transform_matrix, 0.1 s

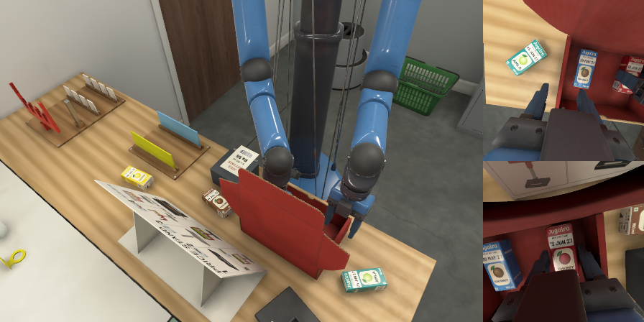R 559 -52 38, 19 -8 -98, -41 -91 0, 57. L 589 144 122, 19 -8 -98, -40 -91 0, 57. Base. Camera 1066 53 905, -62 -21 -76, -25 97 -7
right matrix: 0.894 -0.406 0.189 0.559 -0.399 -0.914 -0.080 -0.052 0.205 -0.004 -0.979 0.038; gripper: 0.057
left matrix: 0.895 -0.405 0.188 0.589 -0.396 -0.914 -0.083 0.144 0.205 0.000 -0.979 0.122; gripper: 0.057
base: 0.000 0.000 0.000

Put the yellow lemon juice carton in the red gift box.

right matrix: 0.894 -0.406 0.189 0.559 -0.398 -0.914 -0.080 -0.052 0.205 -0.004 -0.979 0.050
left matrix: 0.895 -0.405 0.188 0.589 -0.396 -0.914 -0.083 0.144 0.206 0.000 -0.979 0.122
